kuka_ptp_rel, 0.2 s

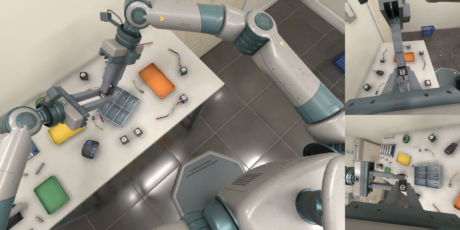R joints 97 -6 -79 62 -61 71 -135, 583 295 234, -24 62 -75, 27 -69 -67, 27. L joints -40 108 41 109 140 -50 -53, 573 320 213, 28 -70 -66, -93 -37 0, 30. Torso joints 637. Base. Camera 240 248 840, 26 -16 -95, -44 -90 3

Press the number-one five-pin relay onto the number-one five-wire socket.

R: PTP_REL {A1 -0.03, A2 -0.80, A3 0.26, A4 -2.05, A5 0.71, A6 1.75, A7 -1.46}
R: GRIP(17.0)
L: PTP_REL {A1 -0.25, A2 0.03, A3 0.12, A4 -0.15, A5 0.34, A6 -0.02, A7 -0.28}
L: GRIP(19.2)
